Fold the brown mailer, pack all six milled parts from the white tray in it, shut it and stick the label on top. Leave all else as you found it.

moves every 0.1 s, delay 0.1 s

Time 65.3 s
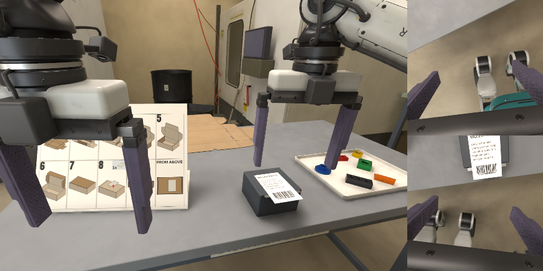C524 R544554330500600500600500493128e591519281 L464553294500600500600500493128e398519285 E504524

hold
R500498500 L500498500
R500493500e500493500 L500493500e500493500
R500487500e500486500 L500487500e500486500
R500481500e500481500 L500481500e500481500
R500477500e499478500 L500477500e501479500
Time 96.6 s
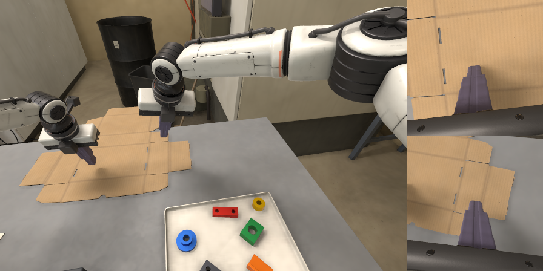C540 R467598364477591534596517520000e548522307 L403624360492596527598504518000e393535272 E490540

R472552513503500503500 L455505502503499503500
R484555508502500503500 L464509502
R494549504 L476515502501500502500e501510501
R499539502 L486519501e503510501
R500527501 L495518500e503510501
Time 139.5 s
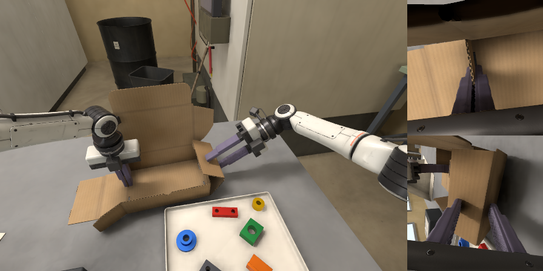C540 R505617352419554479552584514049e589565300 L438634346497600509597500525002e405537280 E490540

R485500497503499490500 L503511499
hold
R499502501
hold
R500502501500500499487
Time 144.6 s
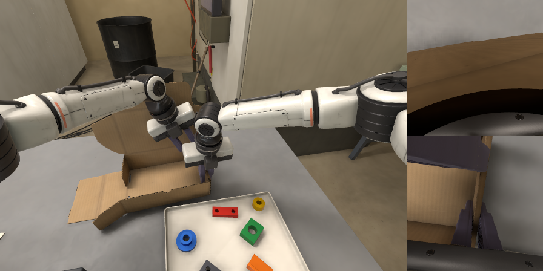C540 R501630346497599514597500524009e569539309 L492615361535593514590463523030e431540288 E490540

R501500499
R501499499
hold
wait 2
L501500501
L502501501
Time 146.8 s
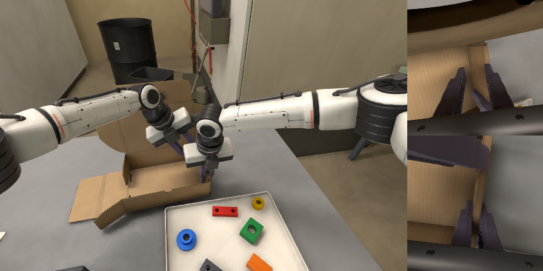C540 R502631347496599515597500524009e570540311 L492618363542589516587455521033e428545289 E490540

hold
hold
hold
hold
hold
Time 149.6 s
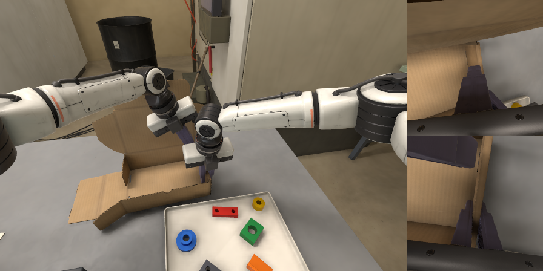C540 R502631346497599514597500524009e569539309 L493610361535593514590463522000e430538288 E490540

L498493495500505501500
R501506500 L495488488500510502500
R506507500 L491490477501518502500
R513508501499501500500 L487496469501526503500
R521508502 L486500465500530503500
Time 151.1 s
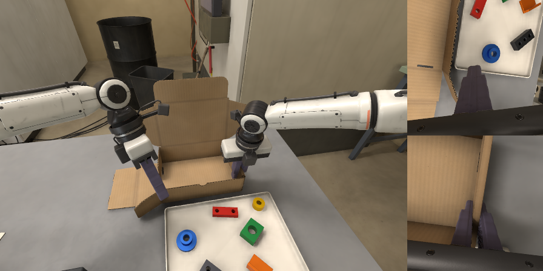C540 R528631350496599514598501517009e590538304 L475611316530592473542462417000e404538280 E490540

L496533497499503499500
L485520500500499495500
L472509501502497491500
L462508506502496487500e465511473
L463513515501493488500e476513479
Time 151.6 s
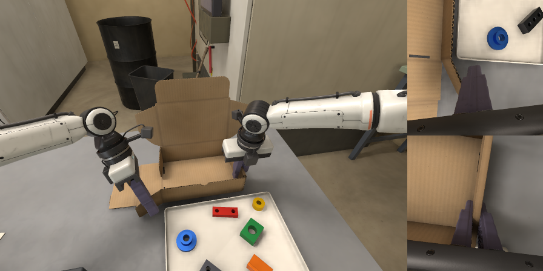C540 R528631350496599514598501517009e591538304 L466622314539588473534459415000e397547275 E490540

L477514531498484494500e497511496
L494513542495476501500
L504514543493473506500
L508516537493473508500
L511518529493472508500
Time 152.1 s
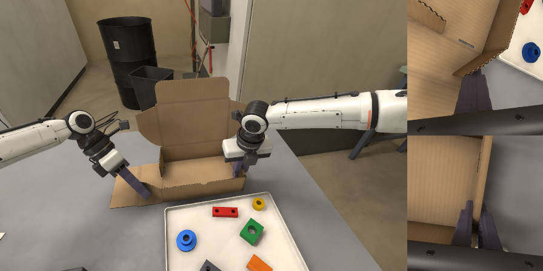C540 R528631350497599514599501517009e590538304 L459629332550585484560453436000e397553274 E490540

L519509522493472506500
L524502514491473506500e516493512
L530501510487474506500e524492514
R502508498 L531501510484474507500e535495517
L528501508483475507500
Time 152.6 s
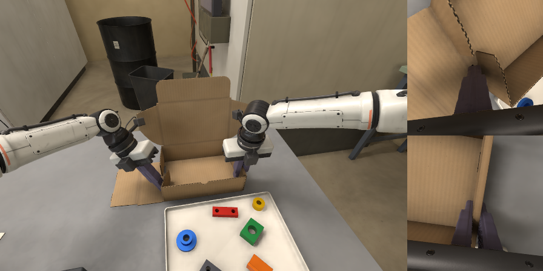C540 R529631350497599514599500516009e591538304 L470632340544589491588455483000e408551280 E490540

L524501499485478506500
L518501489487482506500
L516501485491491504500
L512498487495498503500
L505485495500500503500
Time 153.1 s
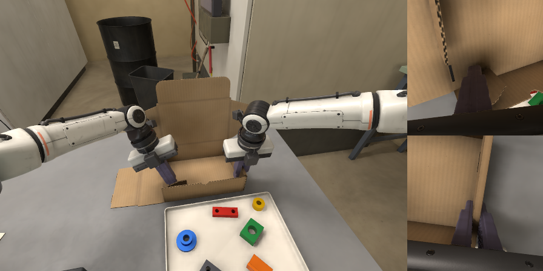C540 R529631350497599514599500517009e591538304 L480632337538591483592465521000e420550285 E490540

L498469505503500503500e492476499
L492454511505500504500e490466499
L484449512507500505500e487461496
L466459511507499507500
L448477509506499509500
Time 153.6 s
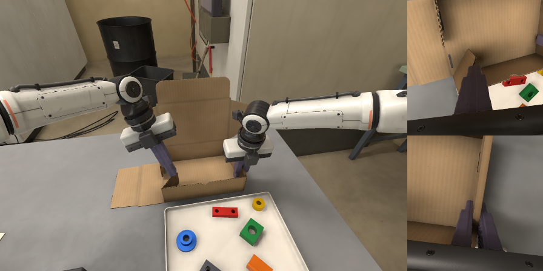C540 R529631350497599514599500517009e591538304 L476612340531595492594471518000e416536285 E490540

L438491507506500510500
L436501505505500510500
L438513501503500510500e477495486
L441524498502500510500
L449533495501500510500
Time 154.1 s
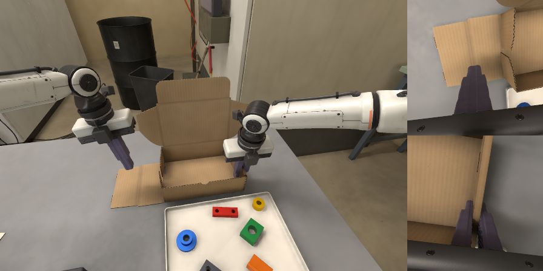C540 R529631350497599514599500517009e591538304 L443611343513599501598487517000e402529277 E490540

L457538493499500509500
L469533493499500507500
L479522496499500505500
L490511498
hold
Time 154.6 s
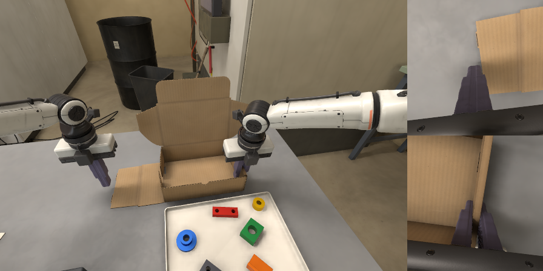C540 R529631350497599514599500517009e591538304 L425627339500600500599500517000e396535274 E490540

hold
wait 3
L501501502
hold
hold
L499501500500500500540
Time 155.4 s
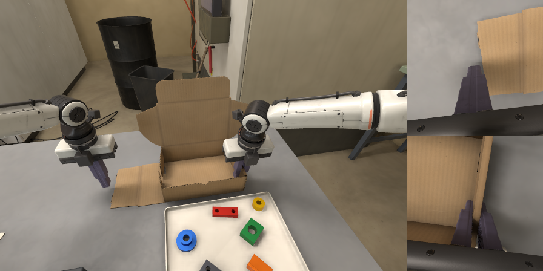C540 R529631350497599514599500517009e591538304 L425627340500600500599500517000e396535274 E490540

L494504498500500500540e498498499
L489508495500500500540
L487511494500500500540
L488514494500500500540
L494514496500500500529
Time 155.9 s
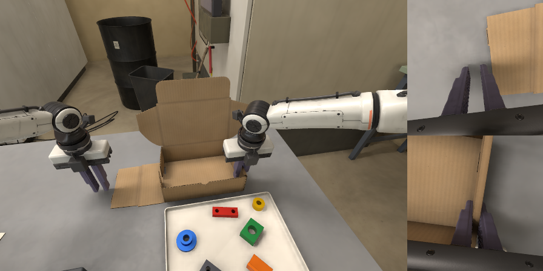C540 R529631350497599514599500517009e591538304 L420631337500600500599500517030e394535273 E490540

L500512499
L506508502
L509503502
L508499502
L507497502
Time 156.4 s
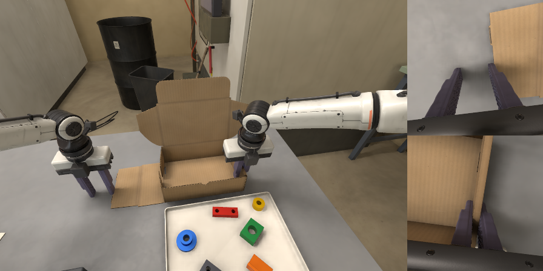C540 R529631350497599514599500517009e591538304 L421635337499600500598501517047e394538273 E490540

L507492502500501499500
L507487502
L509484502
L510483502500500498500
L512484502501500496500
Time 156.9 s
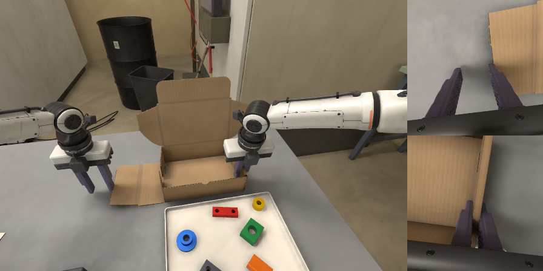C540 R529631350497599514599500517009e591538304 L422629337499600500599501517047e394536273 E490540

L514487502501500492500e495496496
L520495503502501484500e490503492
L526503505504501477500
L531509505504500473500
L536513505504501472500
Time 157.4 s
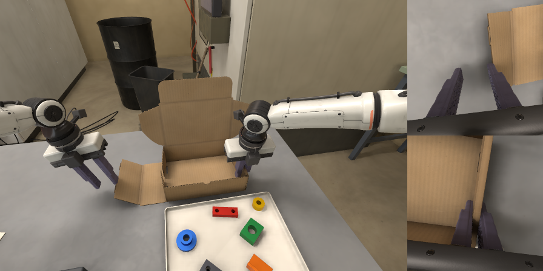C540 R531631351498599514599499516009e591538304 L428624339523597505596476516046e389536269 E490540

L531512505504500475500
L527506505504500476500
L524501505504500475500
L524498505505500473500
L521497504505500474500
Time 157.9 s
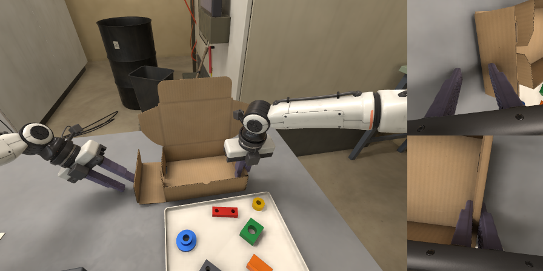C540 R530631350498599514599499517009e591538304 L443628341565575511574434512048e385553264 E490540

L520497504504500477500
L521497504503500483500
L522497504502500489500e510519500
L521493504501500492500e508516500
L520489504501500492500
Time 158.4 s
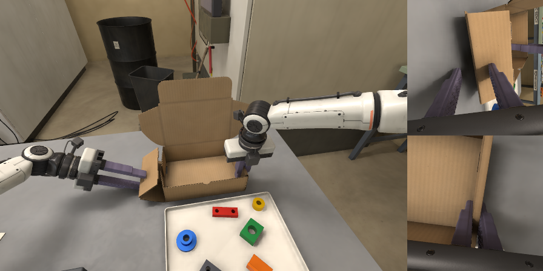C540 R530631350498599514599499516009e591538304 L453625343586549515548413508048e389567262 E490540

L517487503
L516486503499500501500
L517485503499500506500
L520485504499500510500
L523490504497500514500
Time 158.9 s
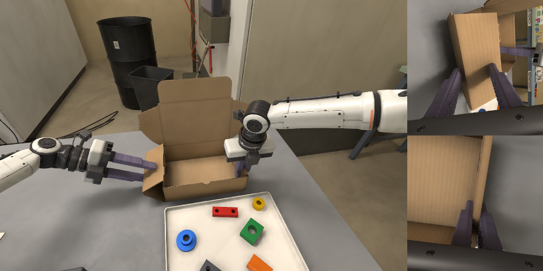C540 R530631350498599514599499517009e591538304 L462618344585550515549413508049e389567262 E490540

L524496505497500515500
L516499503498500510500
L506501502
hold
hold
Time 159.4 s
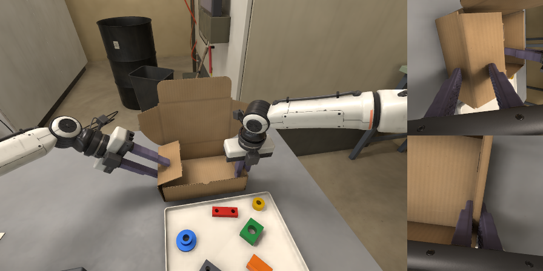C540 R530631350498599514599500517009e591538304 L470616345575564513563423511049e391558268 E490540

hold
L499504500498501509488
L497507499497500517500
R499508498 L500506499498499520500e509471514
L502506498499499520500e512469515
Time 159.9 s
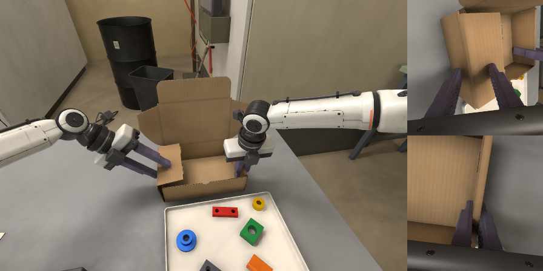C540 R530631350498599514599500517009e591538304 L469617345564576512574434513043e393554270 E490540

L505506498499499520497e517472516
L504509497499498520500
L504510497499499520500
L503510496499499519500
L502511496499499519500
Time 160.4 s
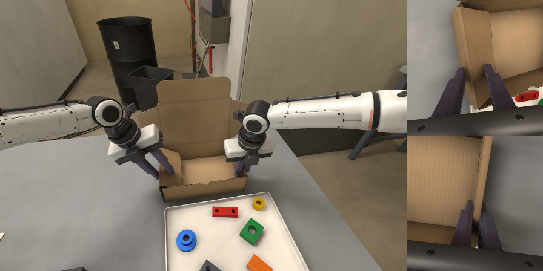C540 R530631350498599514599500517009e591538304 L471620343532594512593466515035e402540278 E490540

L501511496499499518500
L501511497500500516504
L501512497501500513500
L500513497501500510500
L500514497501500508500e518498506
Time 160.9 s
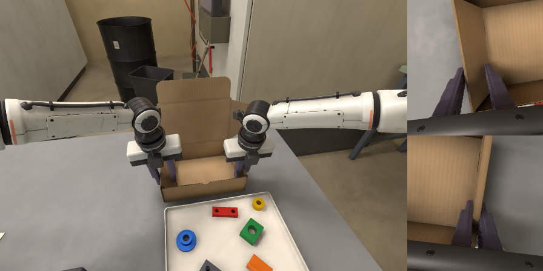C540 R530631350498599514599500517009e591538304 L472625341504599513598494517035e416534285 E490540

L500513498501500505504
L500510500500500502497
L500507500
hold
hold
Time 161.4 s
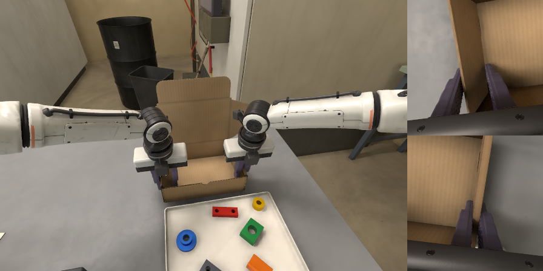C540 R530631350497599514599500517009e591538304 L472630340497599514599500517037e421534286 E490540

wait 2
R499507498499500500521 L495502500500500500472
R499506498 L490502499
R500505498 L495501499500500499500
R501501500 L499501500
R500494500
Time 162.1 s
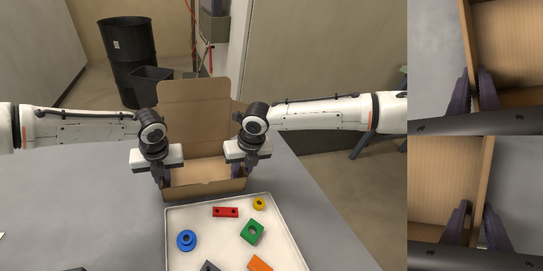C540 R529632349498599514599500517030e591538304 L469630340498599514599500517012e418534285 E490540

R500490500
R500481500 L500501500500500500497
R500469500 L500501500500500500497
R498453500e504476496
R493447501500500501500e500474497
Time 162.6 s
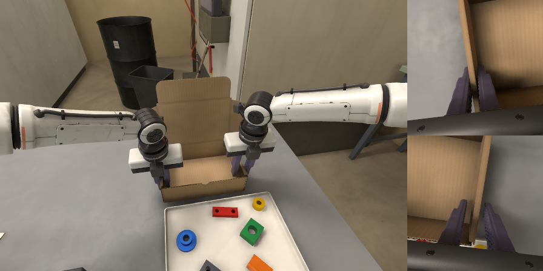C540 R529623350497599514599500517030e592534303 L469630340498599514599500517011e418534285 E490540

R472460504498499505500e486484504
R450480507495499509500
R437494509495499511500
R435501510495500512500
R435503510495500512500
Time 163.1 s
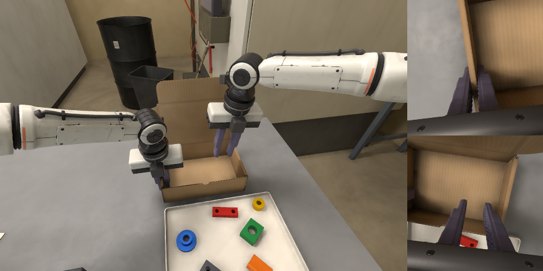C540 R511606352486599509598512518030e583529306 L469631340498599514599500517009e419534285 E490540

R435503510496499512500e456514508
R436504509496499512500
R441507509497500511500
R461517506498500508500
R481524503
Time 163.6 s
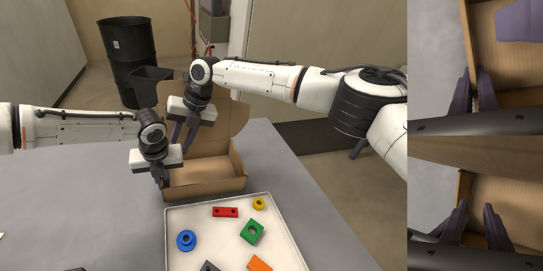C540 R477608357466594499593534516030e558538310 L469630340498599514599500517009e419534285 E490540

R494518502
hold
hold
R501500501
hold
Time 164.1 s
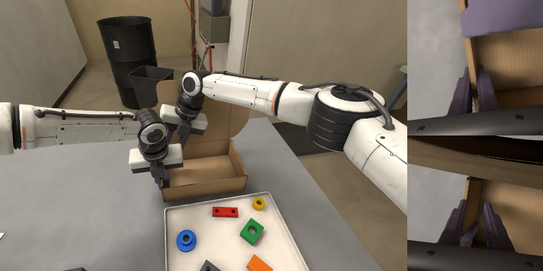C540 R472615358463593499591537516030e553543309 L469630340498599514599500517009e419534285 E490540

hold
L500500500
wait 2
R499500500
R498501501
R499506501
R500512500
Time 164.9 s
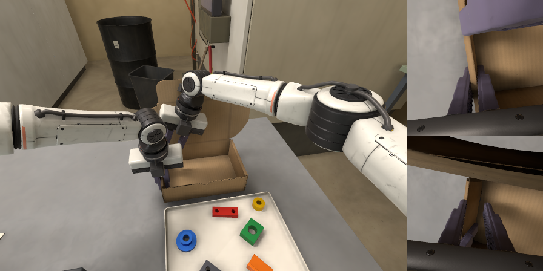C540 R471615358463593499591537516030e553544309 L469630340497599514599500517009e419534285 E490540

R501515500
R502520500 L500500500
R503525500 L500501500
R503529500
R503531500 L500502500
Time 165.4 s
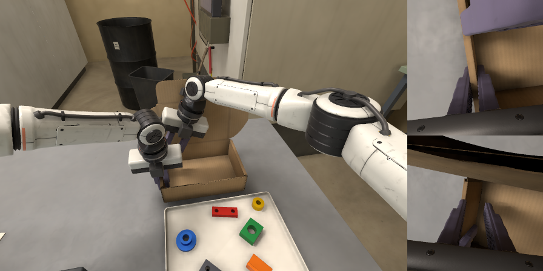C540 R471617359459591499590540517032e553546310 L469631340498599514599499517010e418535286 E490540

R504532500500501496500e494509499 L500503500
R504534500 L500504500
R504535500 L501505500
R499503503499500500503 L499503503
L499503503499500500500
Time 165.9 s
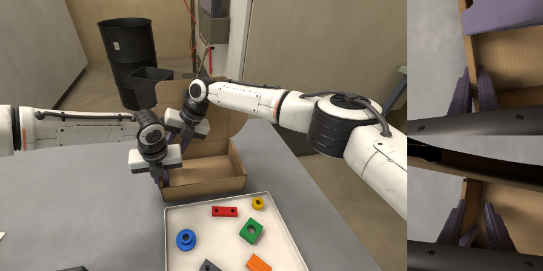C540 R471618359456590498588544516032e554547311 L469631341498599514599499517010e418535286 E490540

hold
hold
hold
R499495499501500498497
R499487499
